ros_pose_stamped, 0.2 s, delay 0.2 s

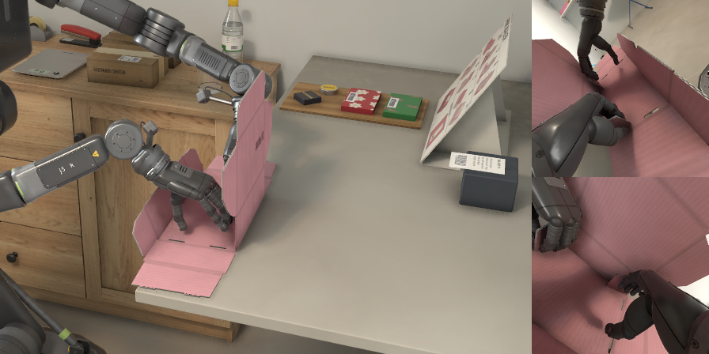R 530 -78 877, 21 4 -98, 96 16 22, 69, tips 15 4 124, 21 89 125, 4 89 125, -13 90 122, -28 92 108. L 536 116 857, 9 -1 -100, -8 100 -2, 0, tips 16 -41 124, 21 -54 124, 4 -53 125, -13 -52 121, -24 -50 109. Base. Camera 997 -1363 1680, -23 86 -46, 96 28 4
right_pose: {position: {x: 0.5304, y: -0.0784, z: 0.8775}, orientation: {x: 0.641, y: 0.760, z: 0.084, w: 0.070}}
right_gripper: {position: 0.0694}
right_thumb: {thumb_x: 0.0148, thumb_y: 0.0042, thumb_z: 0.1242}
right_index: {index_x: 0.0214, index_y: 0.0889, index_z: 0.1251}
right_middle: {middle_x: 0.0039, middle_y: 0.0885, middle_z: 0.1249}
right_ring: {ring_x: -0.0126, ring_y: 0.0901, ring_z: 0.1217}
right_little: {little_x: -0.0280, little_y: 0.0916, little_z: 0.1084}
left_pose: {position: {x: 0.5358, y: 0.1160, z: 0.8573}, orientation: {x: -0.038, y: 0.998, z: -0.007, w: 0.045}}
left_gripper: {position: 0.0000}
left_thumb: {thumb_x: 0.0158, thumb_y: -0.0408, thumb_z: 0.1243}
left_index: {index_x: 0.0212, index_y: -0.0535, index_z: 0.1244}
left_middle: {middle_x: 0.0043, middle_y: -0.0525, middle_z: 0.1254}
left_ring: {ring_x: -0.0127, ring_y: -0.0522, ring_z: 0.1208}
left_little: {little_x: -0.0244, little_y: -0.0503, little_z: 0.1092}
base: {forward: 0.0000, left: 0.0000, turn_left: 0.000}

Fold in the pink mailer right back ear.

right_pose: {position: {x: 0.5372, y: -0.0711, z: 0.8757}, orientation: {x: 0.655, y: 0.746, z: 0.093, w: 0.079}}
right_gripper: {position: 0.0700}
right_thumb: {thumb_x: 0.0149, thumb_y: 0.0040, thumb_z: 0.1242}
right_index: {index_x: 0.0207, index_y: 0.0891, index_z: 0.1251}
right_middle: {middle_x: 0.0041, middle_y: 0.0898, middle_z: 0.1254}
right_ring: {ring_x: -0.0126, ring_y: 0.0899, ring_z: 0.1217}
right_little: {little_x: -0.0279, little_y: 0.0917, little_z: 0.1087}
left_pose: {position: {x: 0.5351, y: 0.1202, z: 0.8366}, orientation: {x: -0.041, y: 0.999, z: -0.001, w: 0.033}}
left_thumb: {thumb_x: 0.0172, thumb_y: -0.0573, thumb_z: 0.1181}
left_index: {index_x: 0.0199, index_y: -0.0458, index_z: 0.1221}
left_middle: {middle_x: 0.0048, middle_y: -0.0464, middle_z: 0.1230}
left_ring: {ring_x: -0.0125, ring_y: -0.0512, ring_z: 0.1204}
left_little: {little_x: -0.0280, little_y: -0.0501, little_z: 0.1092}
